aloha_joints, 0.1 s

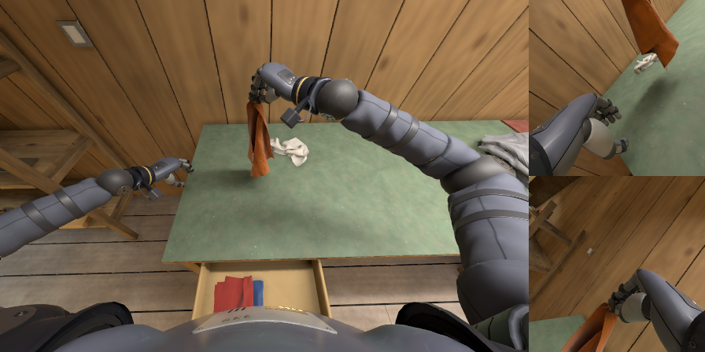R joints 73 37 -64 113 39 -37 42, 581 26 1213, 49 51 -71, 49 52 71, 0, tips 14 40 125, 22 49 125, 5 50 125, -12 47 122, -27 49 109. L joints 28 74 -49 112 56 -23 16, 524 292 933, 27 -15 -95, -84 45 -31, 37, tips 14 -21 124, 21 -72 126, 4 -73 125, -13 -72 122, -27 -75 109. Torso joints 748. Base. Head 0 52. Camera 125 0 1453, 62 0 -79, 0 -100 0
[0.496, 1.284, -0.862, 1.951, 0.975, -0.407, 0.272, 0.38, 0.014, -0.021, 0.124, 0.021, -0.072, 0.126, 0.004, -0.073, 0.125, -0.013, -0.072, 0.122, -0.027, -0.075, 0.109, 1.280, 0.650, -1.124, 1.970, 0.676, -0.640, 0.731, 0.00, 0.014, 0.040, 0.125, 0.022, 0.049, 0.125, 0.005, 0.050, 0.125, -0.012, 0.047, 0.122, -0.027, 0.049, 0.109, 0.748, 0.000, 0.000, 0.000, 0.000, 0.907]

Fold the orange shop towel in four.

[0.496, 1.284, -0.862, 1.951, 0.975, -0.407, 0.272, 0.38, 0.014, -0.020, 0.124, 0.021, -0.073, 0.126, 0.004, -0.073, 0.125, -0.013, -0.073, 0.122, -0.027, -0.075, 0.109, 1.279, 0.650, -1.123, 1.970, 0.676, -0.640, 0.731, 0.00, 0.020, 0.076, 0.106, 0.018, 0.030, 0.116, 0.005, 0.041, 0.120, -0.012, 0.047, 0.122, -0.027, 0.049, 0.109, 0.748, 0.000, 0.000, 0.000, 0.000, 0.907]
